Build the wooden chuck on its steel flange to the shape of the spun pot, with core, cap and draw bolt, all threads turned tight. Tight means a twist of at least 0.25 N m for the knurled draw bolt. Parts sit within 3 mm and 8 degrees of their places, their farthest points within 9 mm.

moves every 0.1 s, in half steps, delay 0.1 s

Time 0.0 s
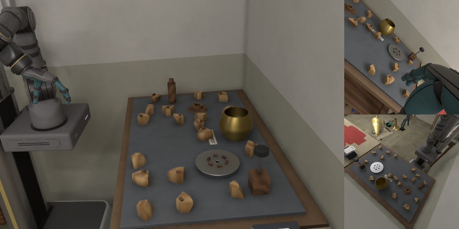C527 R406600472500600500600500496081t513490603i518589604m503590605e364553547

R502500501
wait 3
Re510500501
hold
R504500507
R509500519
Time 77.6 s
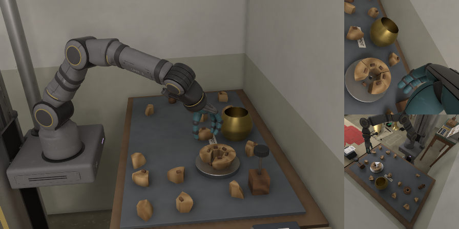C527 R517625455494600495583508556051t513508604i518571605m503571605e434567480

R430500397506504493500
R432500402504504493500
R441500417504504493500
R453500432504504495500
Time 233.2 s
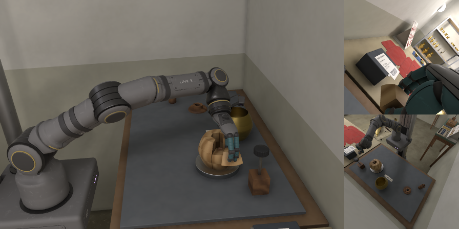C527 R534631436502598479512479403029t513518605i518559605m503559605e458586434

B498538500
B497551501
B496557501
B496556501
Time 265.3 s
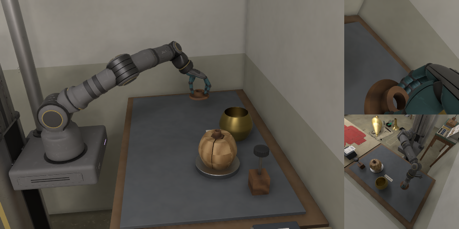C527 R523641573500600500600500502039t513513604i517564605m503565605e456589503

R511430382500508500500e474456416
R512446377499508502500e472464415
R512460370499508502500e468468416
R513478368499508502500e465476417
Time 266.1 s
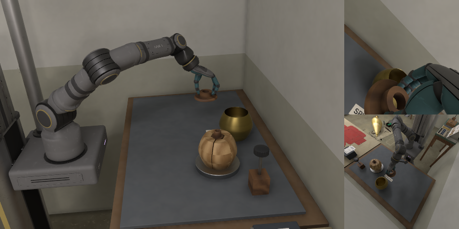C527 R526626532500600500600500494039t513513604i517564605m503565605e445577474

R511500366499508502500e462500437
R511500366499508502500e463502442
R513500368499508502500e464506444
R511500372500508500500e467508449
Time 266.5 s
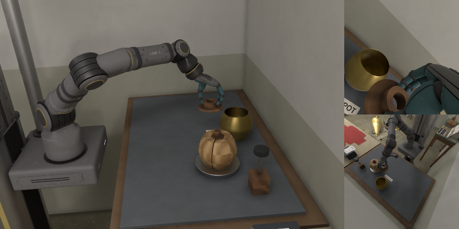C527 R528626509500600500599500489039t513513604i517564605m503565605e439576463

R512500379500506500500e471512454
R510500393498506499500e476512462
R509500409
R506500435498504499500
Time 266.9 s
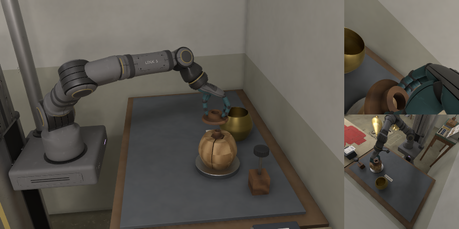C527 R530626491500600500599500486039t513513604i517564605m503565605e433578455

R504498455500504500500
R502502478
R501504490
hold
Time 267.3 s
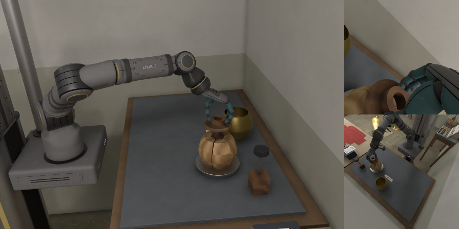C527 R531626479500600500599500483039t513513604i517564605m503565605e432579452

R500502500
hold
hold
Rt500519496i500487498
hold
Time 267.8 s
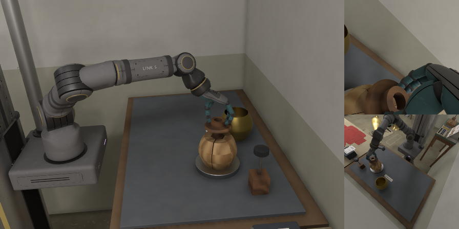C527 R531627479500600500599500483039t513513604i517564605m503565605e432579452

R501500502
hold
hold
R500500500
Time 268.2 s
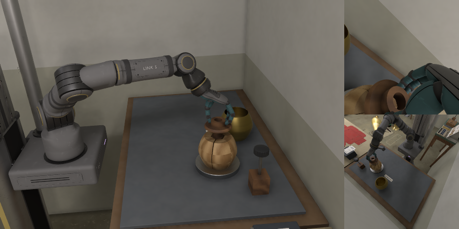C527 R531627479500600500599500483038t512513604i518564605m503565605e432579452

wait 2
R499506498502500501500
R499512498504500499500
R499516498
R500516500
R500516500
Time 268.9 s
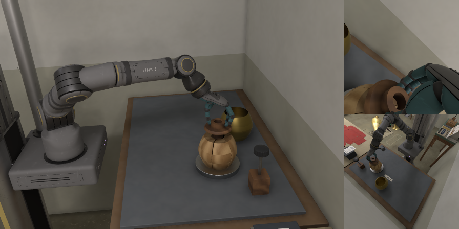C527 R531629479500600501599500483038t512513604i518564605m503565605e431579452

R500516500
R500516500
R500516500
R500516500
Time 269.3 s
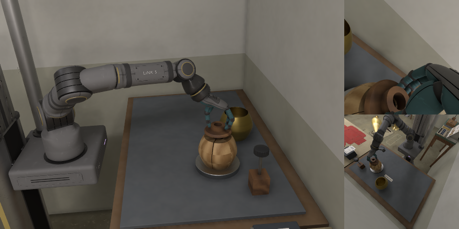C527 R531632479500600502599500483038t512513604i518564605m503565605e432580451

R500516500t502520496i499487497
R500514500
R500514500
R500512500
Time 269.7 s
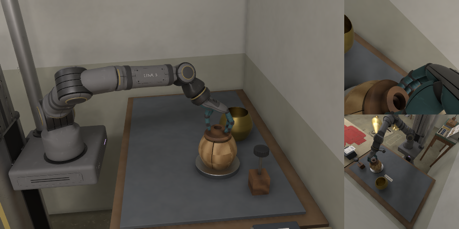C527 R531634479500600502599500483038t512513604i518564605m503565605e432580451

R500510500
hold
hold
Rt501515497i499491498m501495499
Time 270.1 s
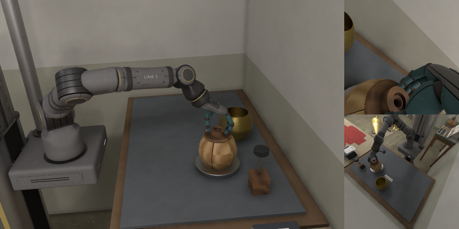C527 R531636479500600501599500483040t512512604i518564605m503565605e432581451

Rt500505500i500497500m500498500
Rt500499500i500501500m500501500
Rt500499500i500501500m500501500
Rt500499500i500502500m500502500
Rt500498500i500502500m500503500
Rt500495500i500506500m500506500
Rt501493500i500508500m500509500
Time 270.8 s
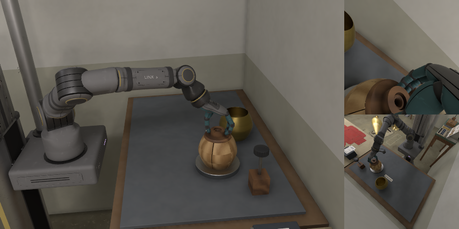C527 R531636479500600502599500483044t512510604i518566605m503567605e432581451

Ri500507500m500509500
Rm500507500
Rt500499500
Rm500499500
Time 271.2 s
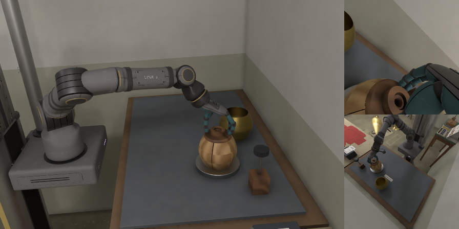C527 R531636479500600502599500483059t513504604i518574605m503577605e432581451

hold
Rm500497500
hold
hold
hold
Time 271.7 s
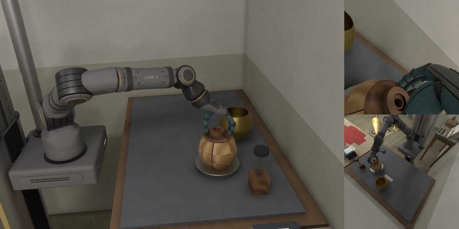C527 R531636479500600502599500483058t513504604i518574605m503575605e432581451

R500496500
R500486500e502494494
R500470500e502478494
R501454498e501460496
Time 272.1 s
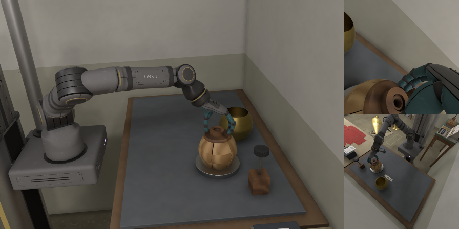C527 R531636479500600502599500483058t513504604i518574605m503575605e432580451

R501442498e499448502
R501438498e499446502
R500440500e499446502
R500446500e500448500
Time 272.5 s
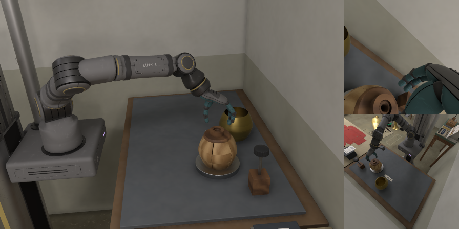C527 R531626479500600501599500483058t513504604i518574605m503575605e432573451

R500448500e502448501
R500448500e502448501
R500448500e502448501
R502448501e502448501
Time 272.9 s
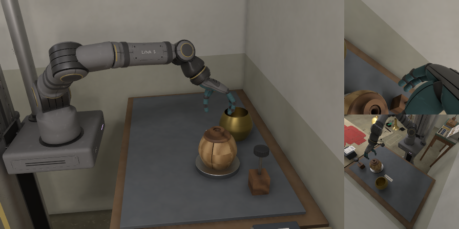C527 R531617479500600501599500483058t513504604i518574605m503575605e432564451

R502448501e502448501
R500448500e502448501
R500456500e501450498
R500468500e502460499
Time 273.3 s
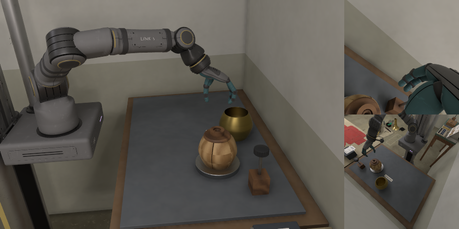C527 R531608479500600502599500483058t513504604i518574605m503575605e432555451

Re502478499
hold
hold
hold
hold
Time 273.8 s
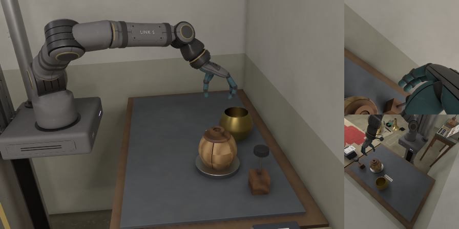C527 R531605479500600502599500483058t513504604i518574605m503575605e432550450

R509506498500498500500
R520514497500494500500
R540530497499490502500
R560544494500484500500
R583562494500480500500
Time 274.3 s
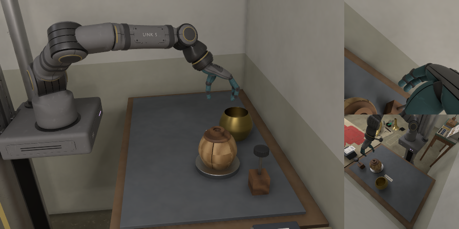C527 R534607479500600501599500486058t513504604i518574605m503575605e435552450

R595572494498476499500
R593574493498478499500
R583568494498480499500
R562550495499484498500
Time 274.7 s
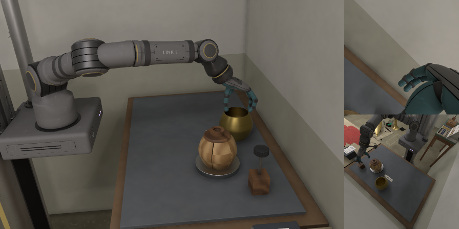C527 R548618478499600501600501498058t513504604i518574605m503575605e447565454

R542534497499488498500
R523516498
hold
hold
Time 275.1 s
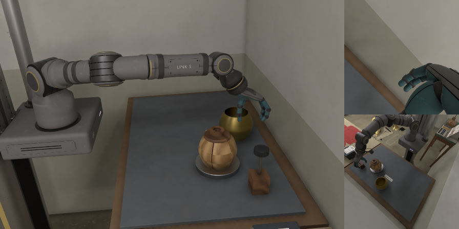C527 R556625477499600500600501506058t513504604i518574605m503575605e454574460

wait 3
R498498499
hold
R499498498
hold
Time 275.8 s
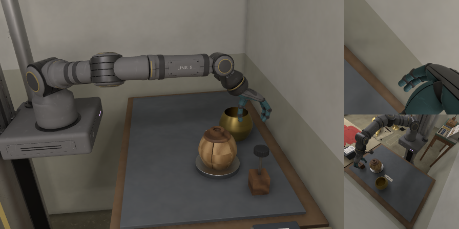C527 R557626478500600500600500506058t513504604i518574605m503575605e454574460

hold
hold
B500499500
B499491500
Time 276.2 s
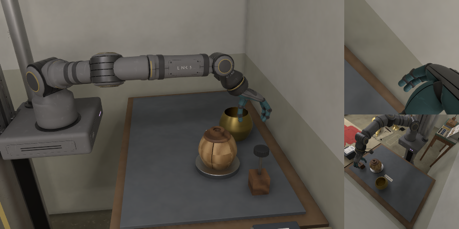C527 R557626477500600500600500506058t513504604i518574605m503575605e454574460

B498476500
B497459501
B496448501
B496444501
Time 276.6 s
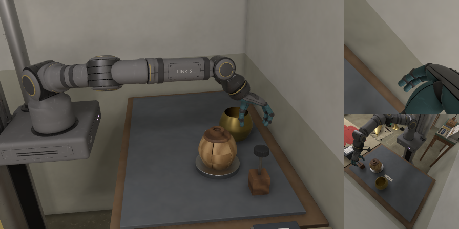C527 R557626467500600500600500506058t513504604i518574605m503575605e454574452

B496448500
B497459500
B498476500
hold
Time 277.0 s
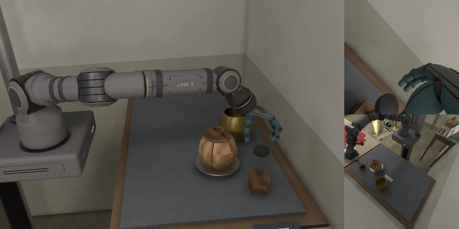C527 R556626447500600501600500506058t513504604i518574605m503575605e453574431

hold
hold
hold
hold
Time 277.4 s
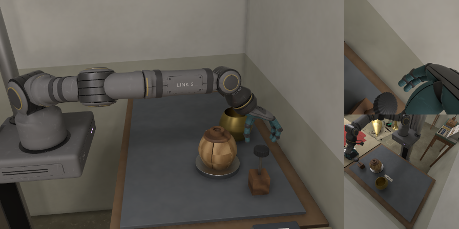C527 R556626447500600500600500507058t513504604i518574605m503575605e453574429

hold
hold
R504514499
R509530498
R511538499
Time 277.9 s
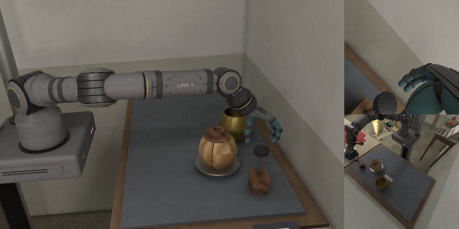C527 R557627447500600500600500506058t513504604i518574605m503575605e453574429

R506536500
R502530501
R498524499t500503500i500497500m500497500
R500518500t500505500i500495500m500495500
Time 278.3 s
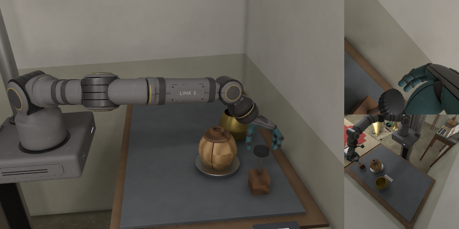C527 R558633447500600500600500506058t513504604i518574605m503575605e455577430

R500512500t500505500i500495500m500495500
Rt500505500i500495500m500495500
Rt500504500i500495500m500495500
Rt500504500i500495500m500495500
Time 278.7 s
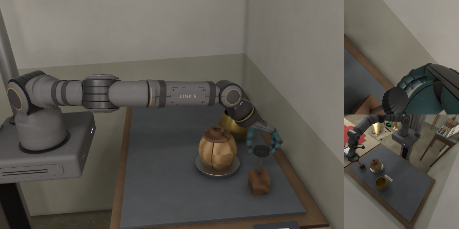C527 R558635447500600500600500506047t513509604i518568605m503569605e455578430

Rt500504500i500495500m500495500
Rt500504500i500495500m500495500
Rt500504500i500495500m500495500
Rt499500500i500499500m500499500
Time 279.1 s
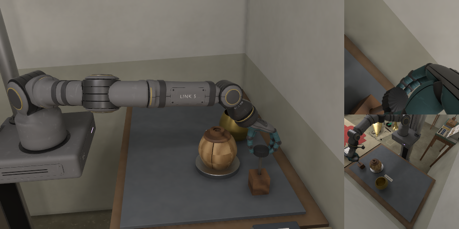C527 R558635447500600500600500506038t513512605i518563605m503563605e455578430

Rt501510499i500494499m500497499
Rt502521496i499488497m500494498
Rt503529492i499483495m501491497
hold
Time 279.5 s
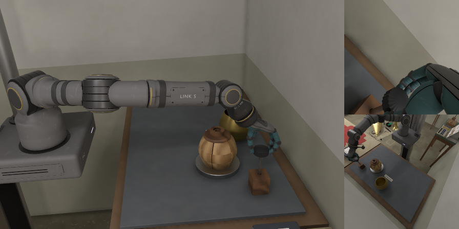C527 R558635447500600500600500506036t513514605i518562605m503562605e455578430

Rt502528492i500482495m501489497
hold
hold
hold
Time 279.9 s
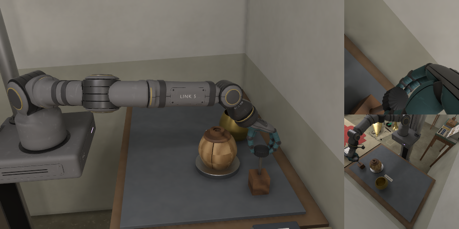C527 R558635447500600500600500506035t513515604i519561605m504562605e455578430

R500492500
R500482500
R500462500
R498444499
